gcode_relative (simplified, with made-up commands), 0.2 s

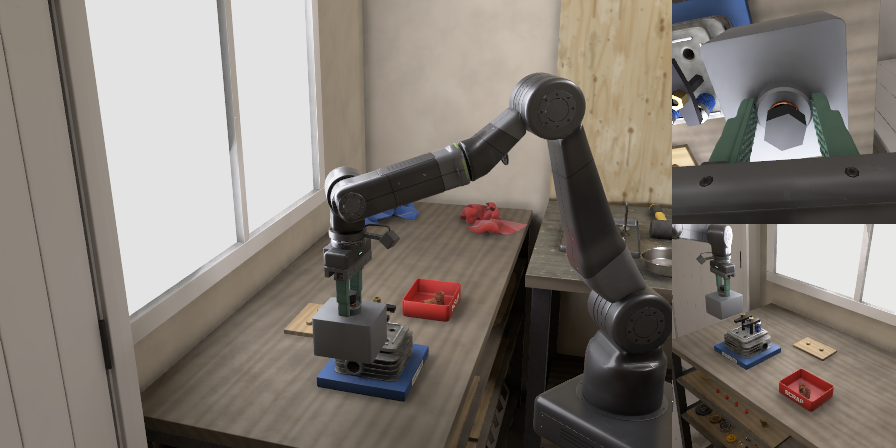R 371 419 221, 0 0 -100, -50 86 0, 43. Base. Camera -633 1105 785, 79 -52 -31, -56 -83 -4

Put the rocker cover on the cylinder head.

G91 G1 X14.2 Y-20.2 Z33.5 A0.0 B0.0 C0.0 S33.3
